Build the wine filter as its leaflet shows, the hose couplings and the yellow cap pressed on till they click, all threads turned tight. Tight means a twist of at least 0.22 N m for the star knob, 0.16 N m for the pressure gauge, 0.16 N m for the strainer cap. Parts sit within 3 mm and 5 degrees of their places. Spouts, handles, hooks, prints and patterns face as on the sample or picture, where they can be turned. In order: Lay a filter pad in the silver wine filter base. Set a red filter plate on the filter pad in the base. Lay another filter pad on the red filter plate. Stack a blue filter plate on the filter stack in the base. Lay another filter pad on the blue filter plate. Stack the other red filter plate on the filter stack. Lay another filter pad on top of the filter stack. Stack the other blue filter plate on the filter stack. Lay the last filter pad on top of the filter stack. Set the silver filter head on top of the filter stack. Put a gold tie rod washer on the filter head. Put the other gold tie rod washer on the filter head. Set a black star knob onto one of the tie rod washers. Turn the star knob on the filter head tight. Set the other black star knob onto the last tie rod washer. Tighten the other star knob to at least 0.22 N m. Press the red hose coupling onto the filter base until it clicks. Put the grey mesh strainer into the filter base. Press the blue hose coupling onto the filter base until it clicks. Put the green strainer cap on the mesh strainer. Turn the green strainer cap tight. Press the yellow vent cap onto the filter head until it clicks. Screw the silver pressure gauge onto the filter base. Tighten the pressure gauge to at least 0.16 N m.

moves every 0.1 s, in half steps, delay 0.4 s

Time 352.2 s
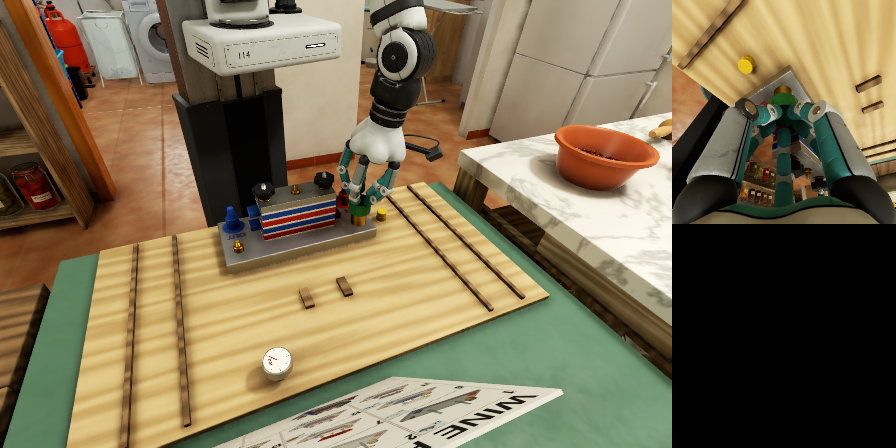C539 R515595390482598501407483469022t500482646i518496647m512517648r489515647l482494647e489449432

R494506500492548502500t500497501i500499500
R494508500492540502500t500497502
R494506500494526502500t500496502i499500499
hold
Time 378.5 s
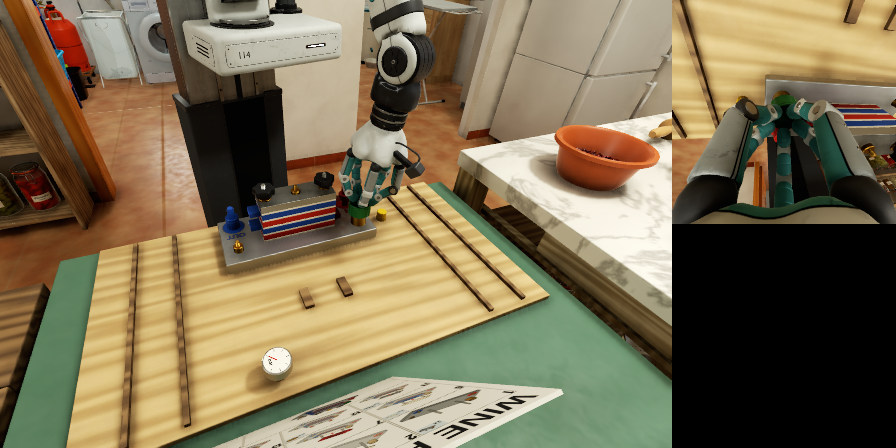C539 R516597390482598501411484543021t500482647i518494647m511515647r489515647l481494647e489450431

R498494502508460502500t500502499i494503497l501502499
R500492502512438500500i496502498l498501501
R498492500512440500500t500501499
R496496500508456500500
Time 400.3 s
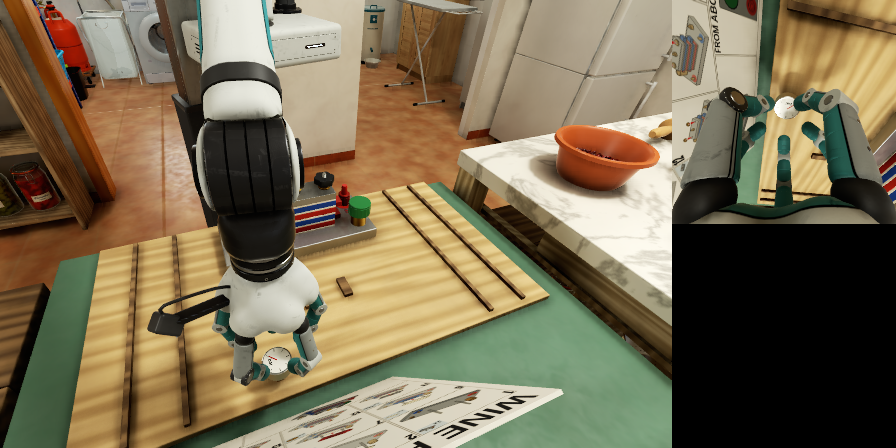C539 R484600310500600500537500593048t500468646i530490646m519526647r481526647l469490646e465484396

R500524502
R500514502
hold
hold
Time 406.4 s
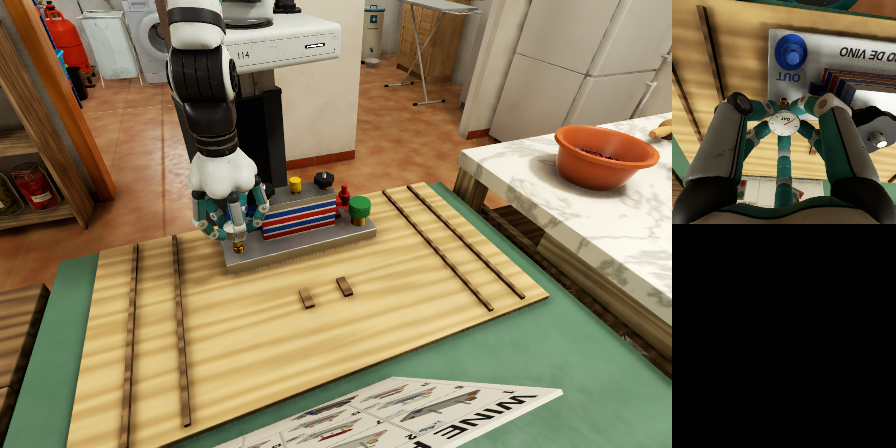C539 R458599367500600500589500455033t500475646i524492646m515520646r486520646l477493646e453448418

R498480502t500496500m502503500r498503500l496499500
R500488502t500497500i502499500m502503500r497503500
Rt500499500i501500500r498502500
hold
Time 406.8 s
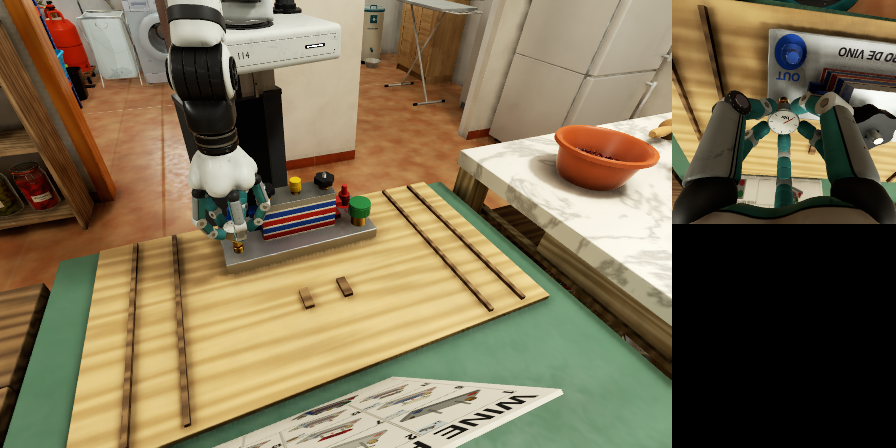C539 R458598367500600500589500455036t500473646i526491646m515521646r485521646l475492646e453447418

R498498502i501500500m501501500r499501500
Rl499499500
hold
Rt500502500i498501500m498498500r502498500l502500500
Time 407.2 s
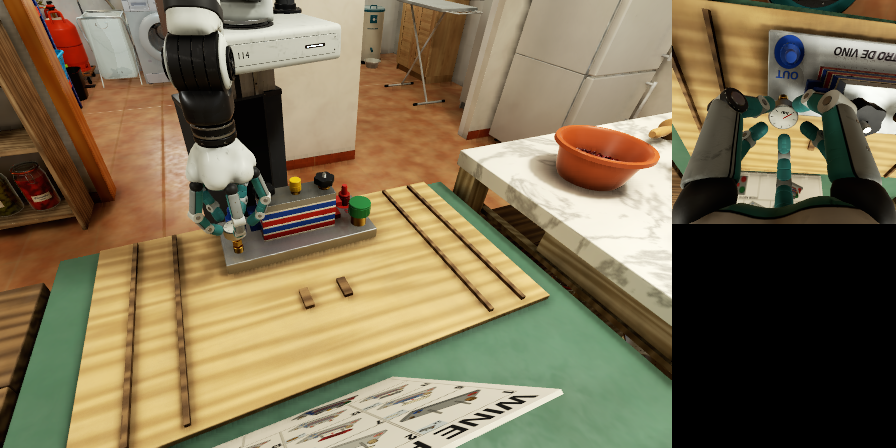C539 R458595367500600500589500455044t500469646i529491646m518524646r483524646l471491646e453446420

R500496500502500498500t500506500i494502500m496495500r504495500l506502500
R498494500504500496500t500509500i491503500m494492500r506492500l509503500
R496492500508500494500t500508500
R496492500510500492500t500511495i485505493m490486492r510486492l515505493
R498492500510500492500t500500501i500500501m499499500r500499500l500500501
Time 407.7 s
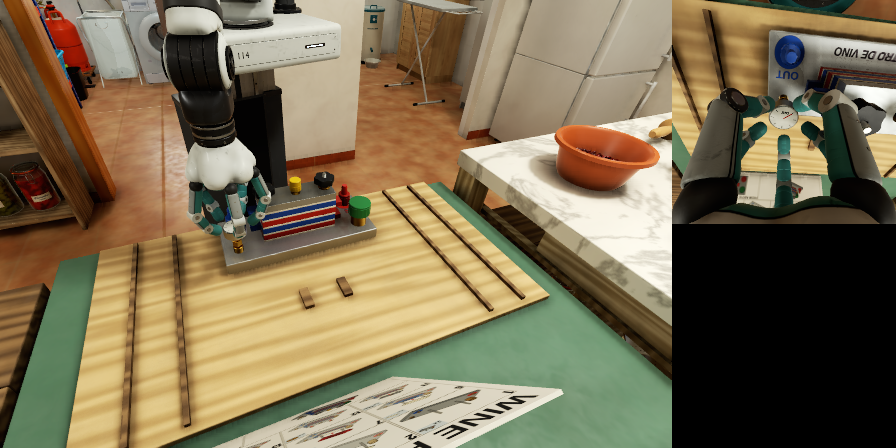C539 R458595368500600500589500455045t500470646i529491646m518525646r482525646l471490646e453446420

R498492502510500492500t500500502i500500502m500500502r500500502l500500502
R498492500510500492500t500504498i494502497m497495497r503495497l506502497
R498492500508492492500t500524484i468510476m481473476r520473476l532511476
R498494500504476490500t500500501i501500502m501501502r499501502l499500502
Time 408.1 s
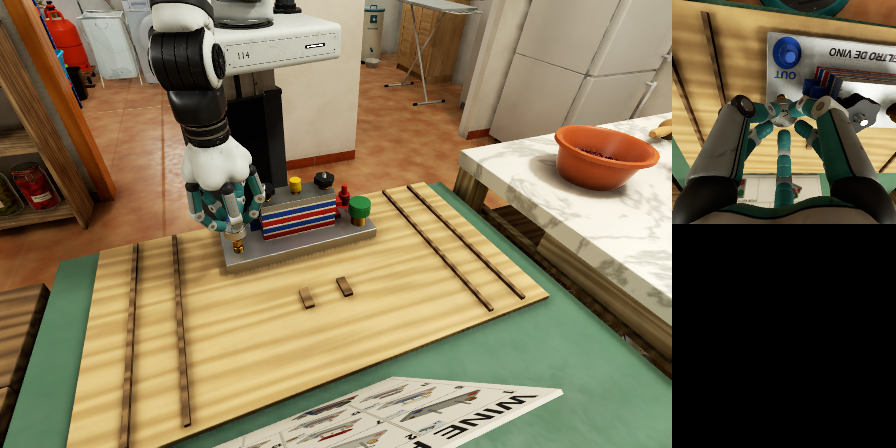C539 R458594367505600505589498455022t500481645i518494645m511515645r489515645l482494645e451446419

R500498500498452490500t500498502i502500502m500501502r499501502l498500502
R500502502494428488500t500495503i506499503m503504503r496505503l493499503
R500502502490414488500t500496502i506499503m503505503r497505503l494499503
R498500502487410486500r497505503l495499503
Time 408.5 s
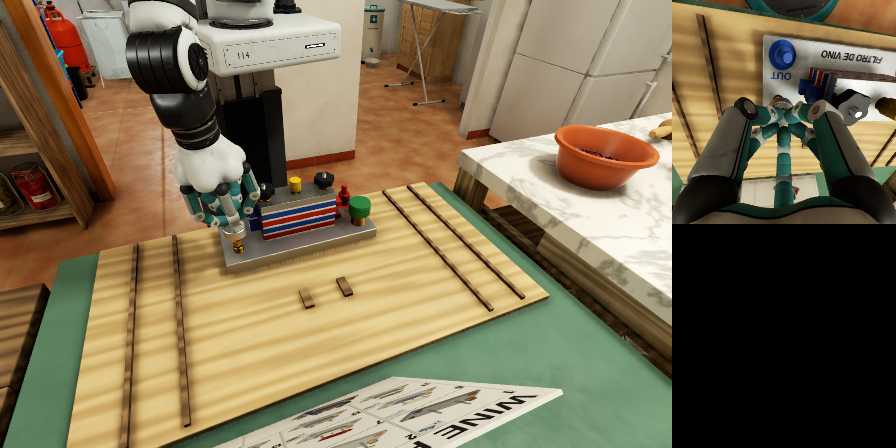C539 R458593367511599513590496457004t500488641i509496640m506507640r495507640l491496640e449447418

R498500502490420488500
R498500502492442492500
R500500502496466494500
R500500502498486498500
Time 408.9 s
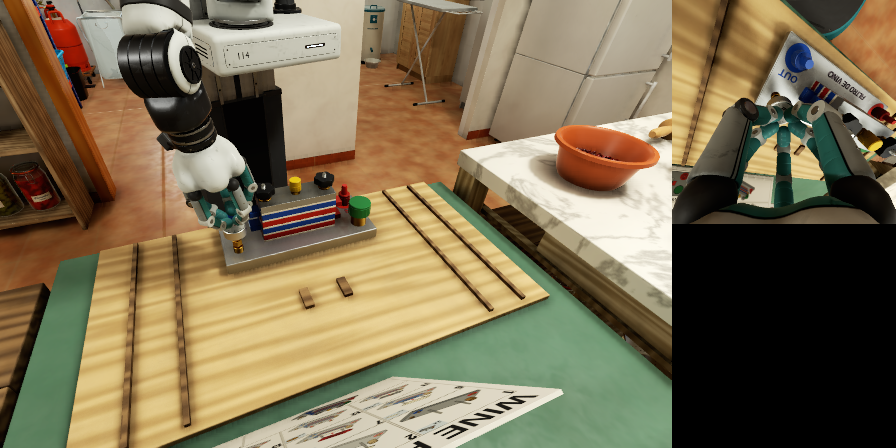C539 R458593367512598514599487505015t500483645i514495645m509512645r491512644l485495644e449448417

hold
hold
hold
R500498502498482496500
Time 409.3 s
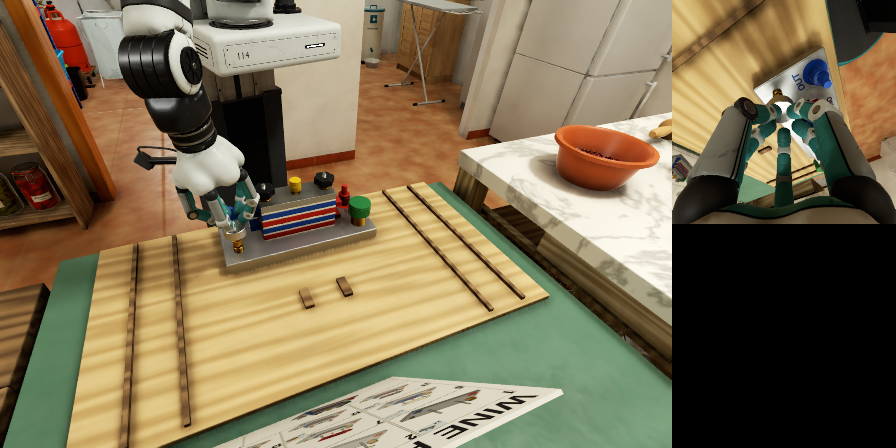C539 R458593367513598514585482549020t500481646i518495647m510515647r489515646l483495646e448448417

R500498502496462494500
R498500502492440490500
R498500502490424488500
R498500502492432490500
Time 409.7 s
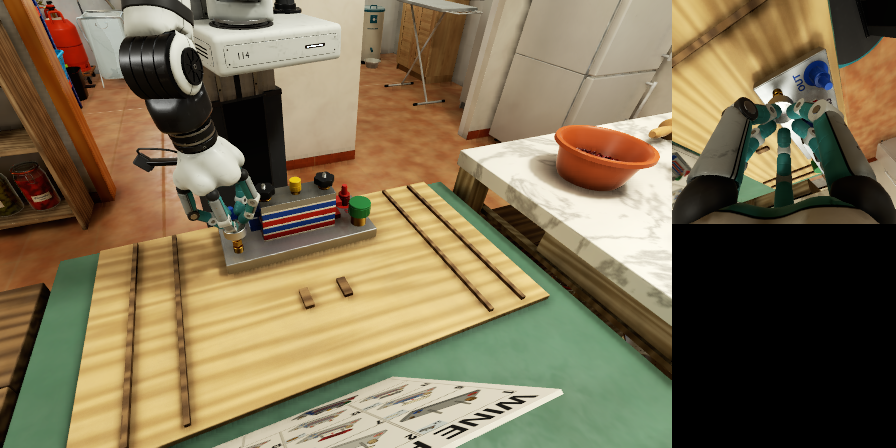C539 R458593367512598514584482552020t500481646i518495647m511515647r489515646l483495646e449448417

R500502500494452494500
R500508500496474496500
R500510502498494498500
R498508502502514502500
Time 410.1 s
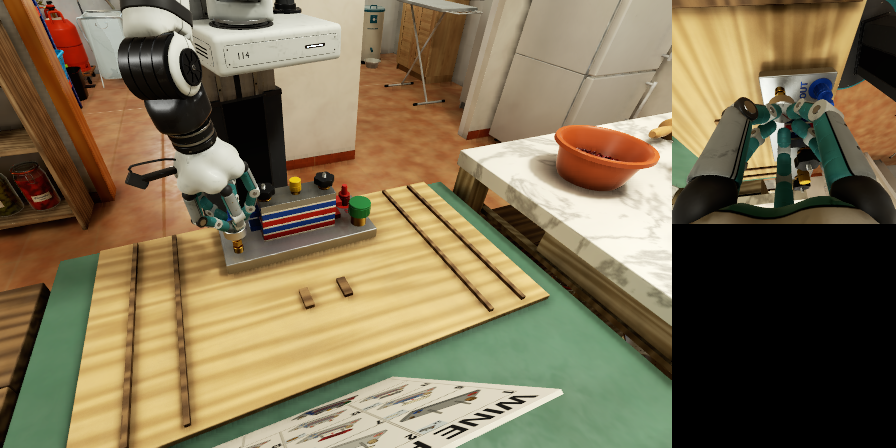C539 R458594367513598514549481585020t500481646i518495647m511515647r489515646l483495646e448448417

R500506504504530504500i500499500
R500506506506542506500t500498502
R500506506508550506500
R500506506508556508500t500497502
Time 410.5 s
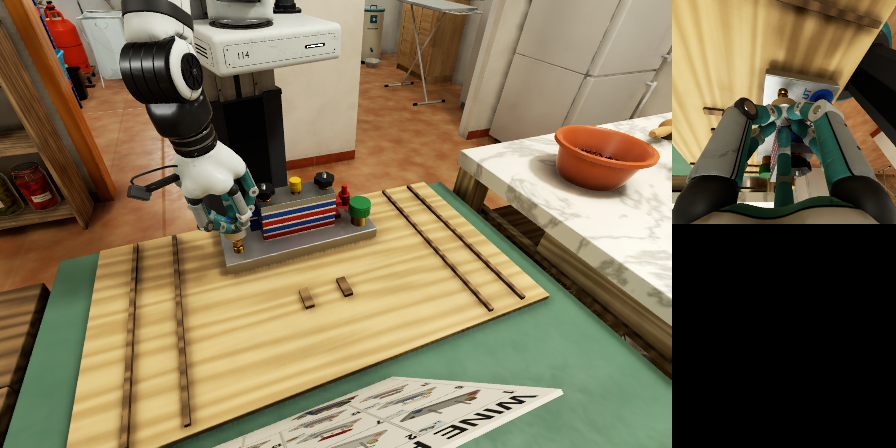C539 R458595367513598514536483592019t500483645i517495646m511515647r489515646l483495646e448449416

R500506508508562508500t500496502
R500506508510576510500t500495503
R498506508514592511500
R500506508517602513500t500495503
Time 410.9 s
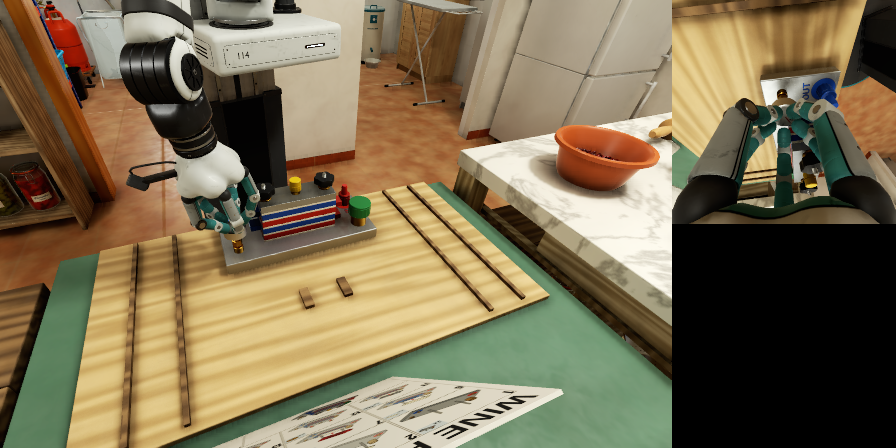C539 R458595366513598514564482575019t500484645i517494646m511515647r489515646l483495646e449449416

R500506508517604513500
R500506508515604513500t500494503
R500506508515606513500
R500506508515606513500
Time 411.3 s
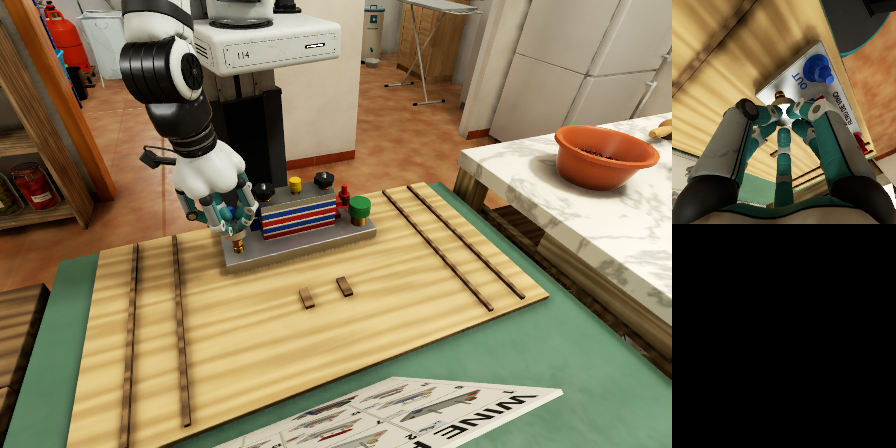C539 R458595366512598513596485524019t500483646i517494646m511515647r489515646l483494646e448449416

R500504508515606513500t500501499
R500504508517606513500t500503498l502498500
R500504508517606513500t500503498r499500501l503498500
R500506508517606515500t500502499
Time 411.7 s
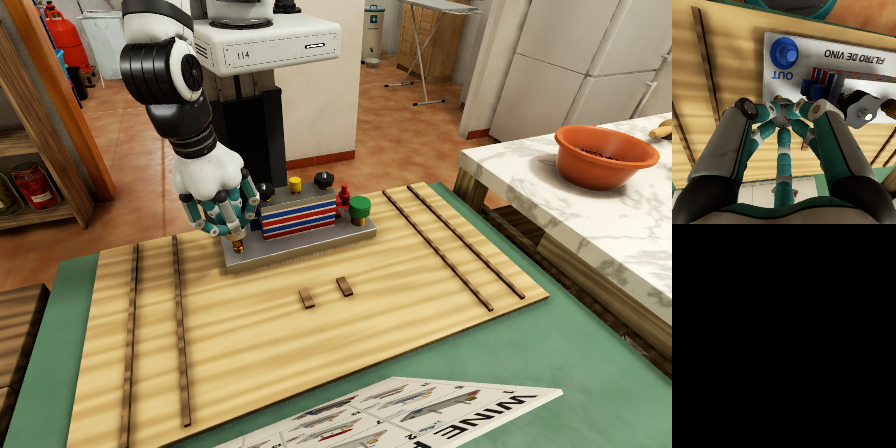C539 R458595366512598513585496448023t500478649i517494646m511515647r490515646l481496647e448449416

R502504508515606515500r499499500l504497499
R502504508515604513500l505497499
R502504508515604513500l505498498
R500504508515606513500l506499498
